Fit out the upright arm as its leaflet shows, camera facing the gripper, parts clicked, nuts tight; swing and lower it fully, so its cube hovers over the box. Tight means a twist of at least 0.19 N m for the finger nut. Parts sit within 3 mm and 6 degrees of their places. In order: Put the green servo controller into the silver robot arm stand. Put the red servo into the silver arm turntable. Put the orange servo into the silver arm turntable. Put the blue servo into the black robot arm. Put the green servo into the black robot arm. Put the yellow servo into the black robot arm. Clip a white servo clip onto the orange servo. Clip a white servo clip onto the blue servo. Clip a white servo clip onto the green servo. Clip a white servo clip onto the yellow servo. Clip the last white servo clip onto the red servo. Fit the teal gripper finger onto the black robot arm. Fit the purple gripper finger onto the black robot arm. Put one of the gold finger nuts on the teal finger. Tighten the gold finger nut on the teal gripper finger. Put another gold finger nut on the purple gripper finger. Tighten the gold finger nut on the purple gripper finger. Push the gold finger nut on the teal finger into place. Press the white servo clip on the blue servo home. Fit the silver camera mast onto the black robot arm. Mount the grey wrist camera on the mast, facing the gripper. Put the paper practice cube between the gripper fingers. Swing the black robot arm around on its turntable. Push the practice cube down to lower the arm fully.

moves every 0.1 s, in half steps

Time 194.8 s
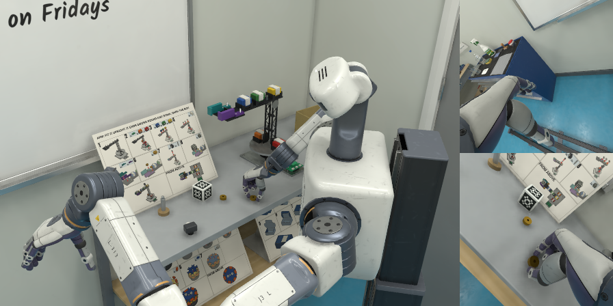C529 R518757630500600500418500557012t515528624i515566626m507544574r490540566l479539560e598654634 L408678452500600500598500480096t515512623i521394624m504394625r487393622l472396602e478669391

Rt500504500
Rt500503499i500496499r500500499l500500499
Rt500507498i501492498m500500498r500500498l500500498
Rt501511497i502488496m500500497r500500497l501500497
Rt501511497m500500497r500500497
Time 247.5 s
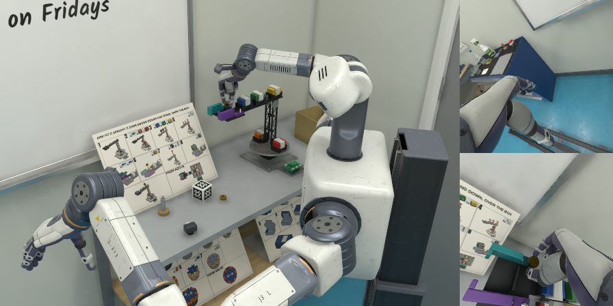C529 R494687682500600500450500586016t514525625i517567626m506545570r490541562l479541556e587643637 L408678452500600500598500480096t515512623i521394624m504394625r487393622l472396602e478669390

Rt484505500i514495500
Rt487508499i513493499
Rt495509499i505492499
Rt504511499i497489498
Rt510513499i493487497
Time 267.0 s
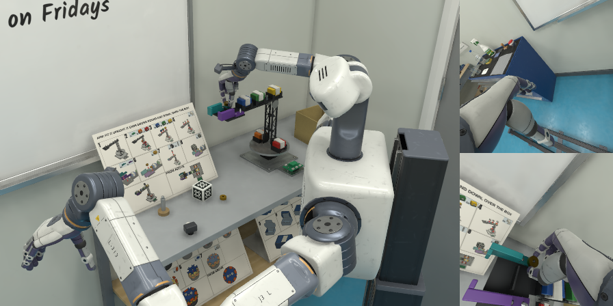C529 R494687682500600500450500586011t514528625i515564626m507544566r490541559l479541553e587643636 L408678452500600500598500480096t515512623i521394624m504394625r487393622l472396602e478669390

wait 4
Rm500500501r499501501l500500501
hold
hold
hold
Rt501510497i502490497m500500501r500500501
Rt500499500i500501500m500500502r500500502l500500501
Rt499495500i500505500m500500503l500500502
Rt495496500i504504500m500500503r500500503l500500503
Rt489500500i510500500m500500503
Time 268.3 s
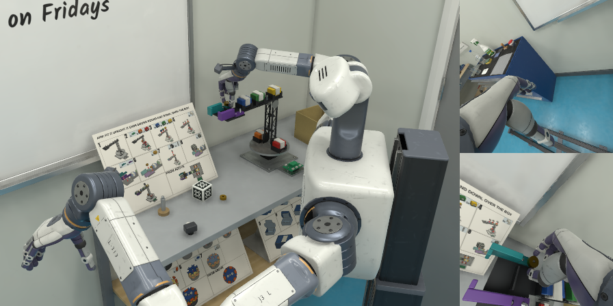C529 R494687682500600500450500586016t512525625i517568626m507544570r490542563l478541557e587643636 L408678452500600500598500480096t515512623i521394624m504394625r487393622l472396602e478669390

Rt485505500i514495500r500499502
Rt487508500i513493500m500500502r500500502l501500501
Rt495509500i506492499
Rt505511499i498490498l501499501
Rt510513499i493487497m500500501r500500501
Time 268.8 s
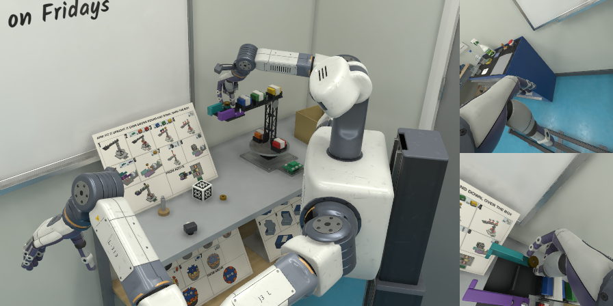C529 R494687682500600500450500586000t500535625i530557625m507543572r490541565l479540558e587643636 L408678452500600500598500480096t515512623i521394624m504394625r487393622l472396602e478669390

Rt511508500i493490498l500500501
Rt510506500i494492498
Rt511506500
Rt511507498i495492496m500500501r500500501
Rt511508498i494492496
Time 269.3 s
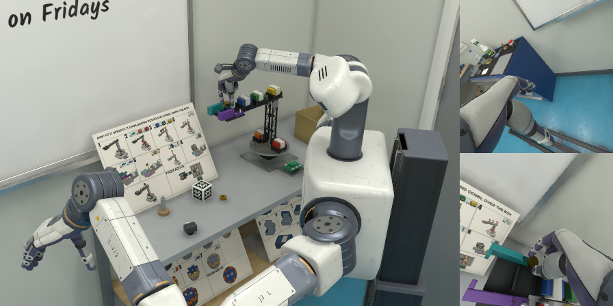C529 R494687682500600500450500586004t505533625i526559626m507543573r490541566l478541559e587643636 L408678452500600500598500480096t515512623i521394624m504394625r487393622l472396602e478669391

Rt511509497i493491496
Rt511510497i494491496
Rt510511496i495490496
Rt509512496l500500501
Rt503498500i497502500
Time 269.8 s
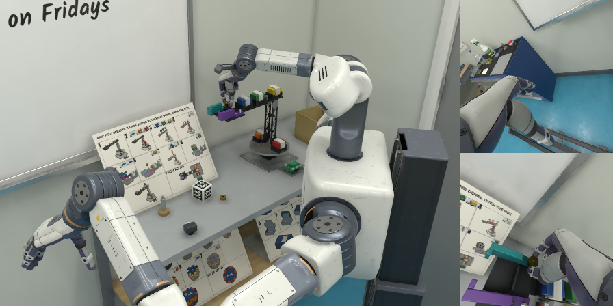C529 R494688682500600500450500586009t514529625i516562625m507543573r490541566l478541560e587643636 L408678452500600500598500480096t515512623i521394624m504394625r487393622l472396602e478669391

Rt501496500i499504500
Rt500494500i500506500
Rt497496500i502504500
Rt492499500i508501500
Rt486504500i512496500
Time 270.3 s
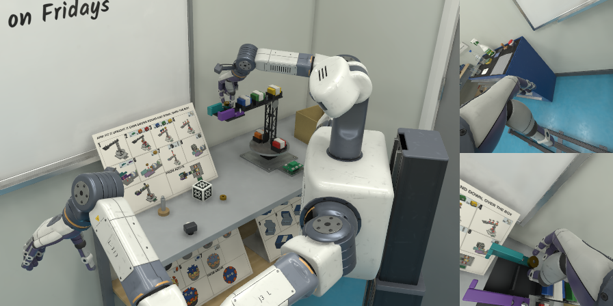C529 R494687682500600500450500586017t509524625i520568626m507544574r490541566l478541560e587643636 L408678452500600500598500480096t515512623i521394624m504394625r487393622l472396602e478669390

Rt486508500i514493500
Rt491509500i508492500
Rt501510500i501491499
Rt508513499i494488497
Rt511513498i493487496
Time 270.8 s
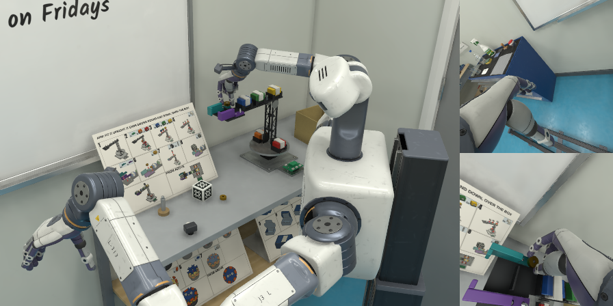C529 R494687682500600500450500586000t501536625i528557625m507544574r490541566l478541560e587643636 L408678452500600500598500480096t515512623i521394624m504394625r487393622l472396602e478669390

Rt510507499i495492497
Rt510505499i495493497
Rt511505499
Ri494493497
Rt511508498i494493497
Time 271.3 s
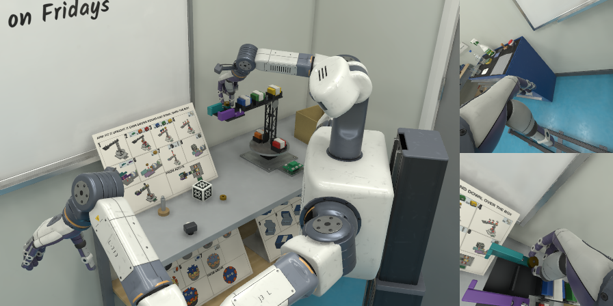C529 R494688682500600500450500586004t505532625i524559626m507544574r490541566l478541560e587643636 L408678452500600500598500480096t515512623i521394624m504394625r487393622l472396602e478669391

Rt512509497i494492496
Ri494491496
Rt511511496
hold
Rt503498500i498503501
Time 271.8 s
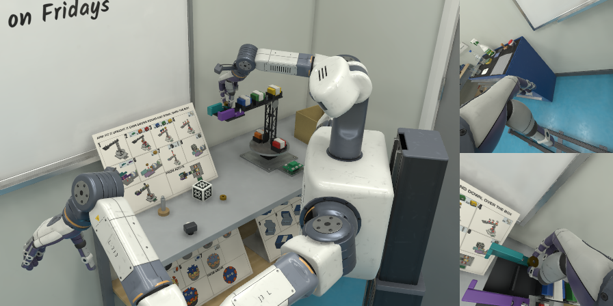C529 R494688682500600500450500586009t514529625i516562625m507544574r490541566l478541560e587643636 L408678452500600500598500480096t515512623i521394624m504394625r487393622l472396602e478669391

Rt501495500i499506501
Rt499495500i500506500
Rt494497500i505503500
Rt488502500i511499500
Rt485506500i514494500
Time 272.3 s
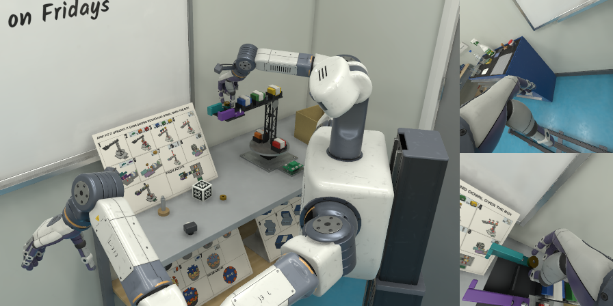C529 R494687682500600500450500586015t506525625i523567626m507544574r490541566l478541560e587643636 L408678452500600500598500480096t515512623i521394624m504394625r487393622l472396602e478669390

Rt488509500i511492500
Rt497509500i504491499
Rt506512500i497489498
Rt511513499i493487496
Rt511507499i494491497
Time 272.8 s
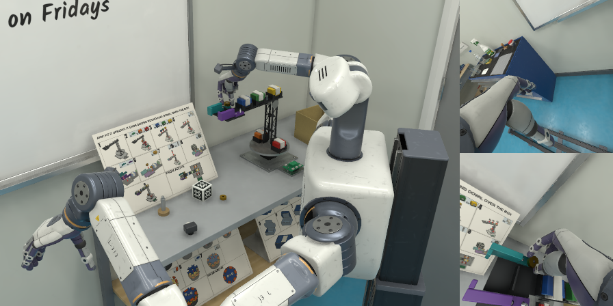C529 R494687682500600500450500586000t502536625i529556625m507544574r490541566l478541560e587643636 L408678452500600500598500480096t515512623i521394624m504394625r487393622l472396602e478669390

Ri495493497
Rt510506499i494493497
Rt510506499
Rt512507498i494493497
Rt512508497i494492496
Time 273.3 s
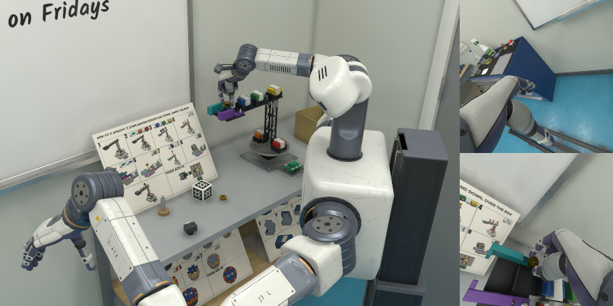C529 R494687682500600500449500586005t505532625i523560626m507544574r490541566l478541560e587643636 L408678452500600500598500480096t515512623i521394624m504394625r487393622l472396602e478669390

Rt512509497i494492496
Rt512510497i495491496
Ri497490497
Rt506498500i497503500
Rt504495500i498505500
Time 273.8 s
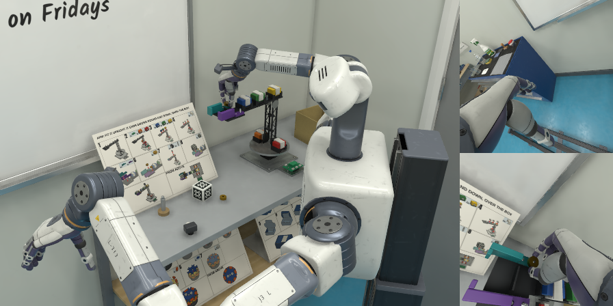C529 R494688682500600500449500586010t513528625i516564626m507544574r490541566l478541560e587643636 L408678452500600500598500480096t515512623i521394624m504394625r487393622l472396602e478669391

Rt502494500i499506500
Rt497496500i503504500
Rt491500500i509500500
Rt486505500i513496500
Rt486508500i513493500
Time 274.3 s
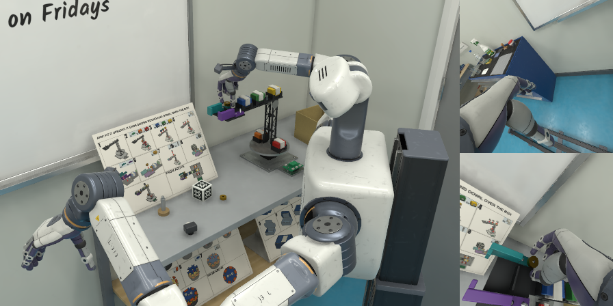C529 R494687682500600500450500586013t503526625i526566626m507544574r490541566l478541560e587643636 L408678452500600500598500480096t515512623i521394624m504394625r487393622l472396602e478669391

Rt493509500i507492500
Rt502511500i499490499
Rt509513499i493487497
Rt510512498i493488496
Rt510506500i495492498
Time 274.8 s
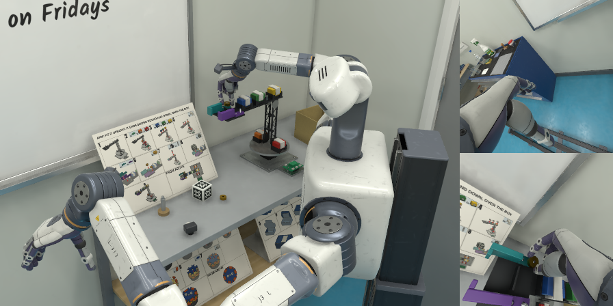C529 R494688682500600500450500586000t501537624i527557625m507544574r490541566l478541560e587643636 L408678452500600500598500480096t515512623i521394624m504394625r487393622l472396602e478669390

Rt510505500
Rt511505499i496493497
Rt511506499i495493497
Rt512506498i495493496
Ri495493496
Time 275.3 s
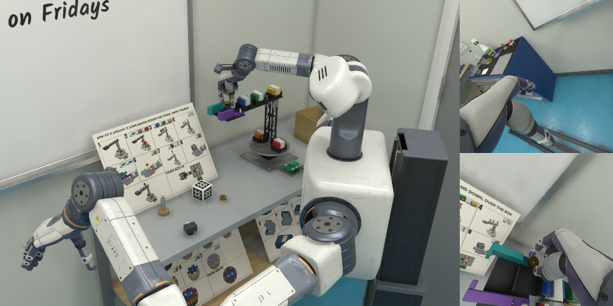C529 R494688682500600500449500586003t503534624i524559626m507544574r490541566l478541560e587643636 L408678452500600500598500480096t515512623i521394624m504394625r487393622l472396602e478669390

Rt512507498i495492496
Ri496492497
hold
Rt504495501i500505501
Rt502493501i501507500
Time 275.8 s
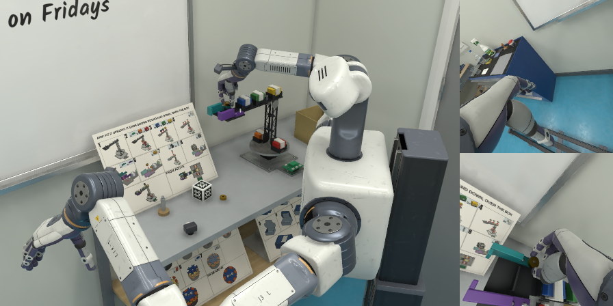C529 R494688682500600500449500586008t505530624i522563626m507544574r490541566l478541560e587643636 L408678452500600500598500480096t515512623i521394624m504394625r487393622l472396602e478669390

Rt501494501i502506500
Rt496498500i504501500
Rt493503500i507497500
Rt492506500i508494500
Rt495507500i506494500
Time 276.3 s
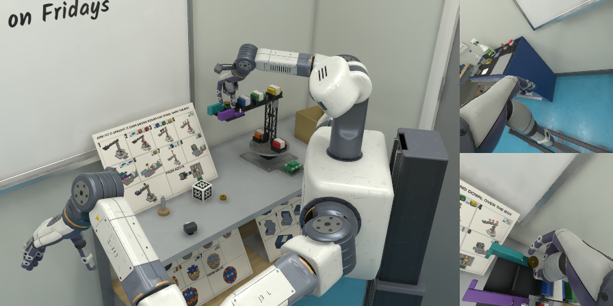C529 R494687682500600500450500586009t498529625i530562626m507544574r490541566l478541560e587643636 L408678452500600500598500480096t515512623i521394624m504394625r487393622l472396602e478669391

Rt501508500i500493499
Rt508511500i495489498
Rt510512499i492487496
Rt510506500i494492498
hold
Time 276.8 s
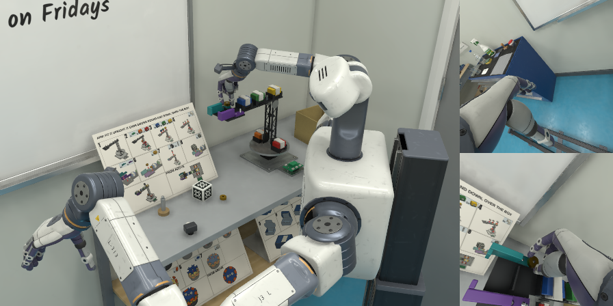C529 R494687682500600500450500586000t502535625i527557626m507544574r490541566l478541560e587643636 L408678452500600500598500480096t515512623i521394624m504394625r487393622l472396602e478669390

Rt510506499
Ri497493497
Ri496493497
Rt510506499
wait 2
Rt510507499i497492497
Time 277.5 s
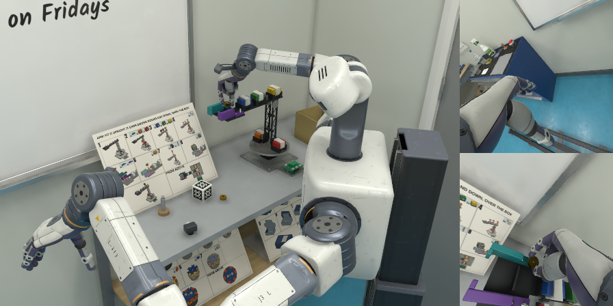C529 R494687682500600500449500586002t503534624i525558626m507544574r490541566l478541560e587643636 L408678452500600500598500480096t515512623i521394624m504394625r487393622l472396602e478669390

Rt500497500i500503500
Rt498495500i502505500
Rt498495501i503505500
Rt497497500i503503500
Rt497500500i504500500
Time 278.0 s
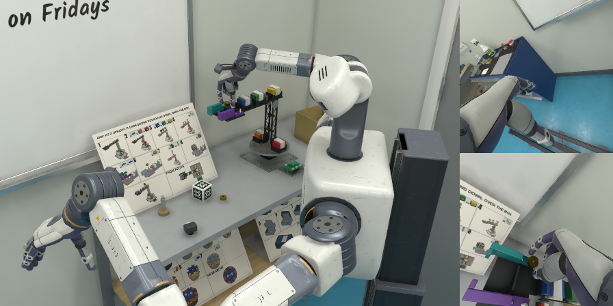C529 R494687682500600500450500586010t501529625i528564626m507544574r490541566l478541560e587643636 L408678452500600500598500480096t515512623i521394624m504394625r487393622l472396602e478669391

Rt496503500i504497500
hold
Rt500506500i500495499
Rt506509499i495491498
Rt510512499i493488497
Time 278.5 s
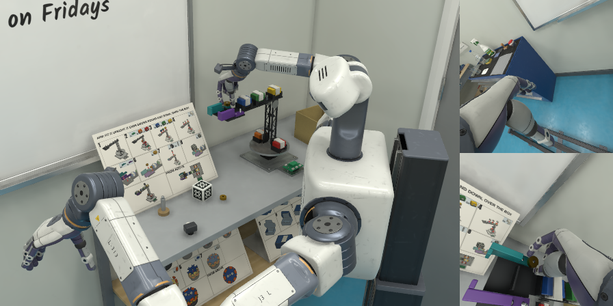C529 R494687682500600500450500586000t500536625i529557625m507544574r490541566l478541560e587643636 L408678452500600500598500480096t515512623i521394624m504394625r487393622l472396602e478669390

Rt512507500i494491498
hold
hold
Ri496492497
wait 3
Ri497493497
hold
Rt507509498i496491496
Rt504505499i499495498
Rt498498500i502502500
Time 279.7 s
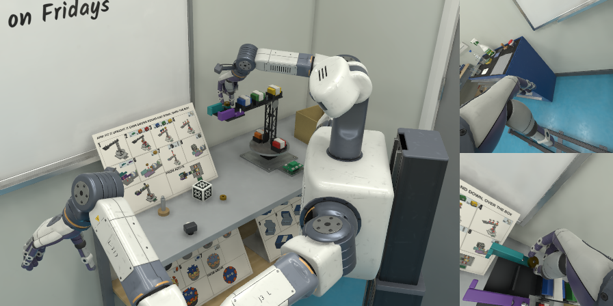C529 R494687682500600500449500586000t501536624i526558625m507544574r490541566l478541560e587643636 L408678452500600500598500480096t515512623i521394624m504394625r487393622l472396602e478669390

Rt496495500i504504500
Rt499493500i501506500
Rt505492500i495508500
Rt512492500i490507500
Rt514494500i488505500
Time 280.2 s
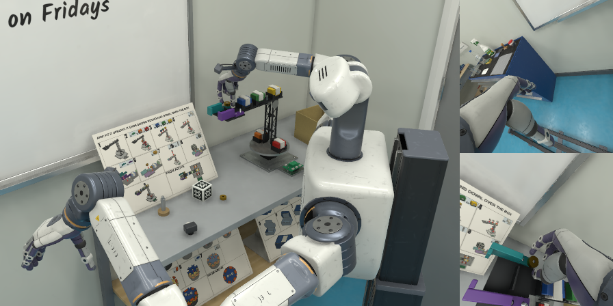C529 R494687682500600500450500586013t505527625i524566625m507544574r490541566l478541560e587643636 L408678452500600500598500480096t515512623i521394624m504394625r487393622l472396602e478669391

Rt499501500i501499500
Rt503500500i497501500r500499500l500499500
Rt504500500i497502500m499500501l501499500
hold
Ri497501500
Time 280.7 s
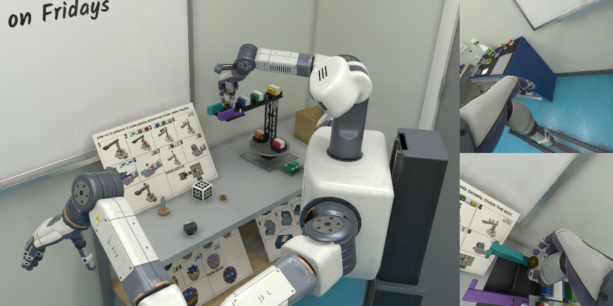C529 R494687682500600500450500586017t514525625i516569625m506543574r490540567l479540560e587643636 L408678452500600500598500480096t515512623i521394624m504394625r487393622l472396602e478669391

R502502499498500501500
Ri499500500
hold
hold
Rt500506500i500495500
hold
